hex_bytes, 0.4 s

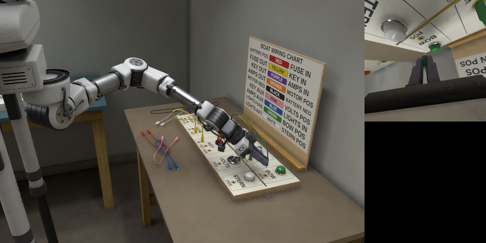R 282 607 941, 75 64 -17, 22 0 98, 11. Base. Camera 700, 0 43 90, 100 1 0

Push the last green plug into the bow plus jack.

8B58058A1800800800FFF800800800
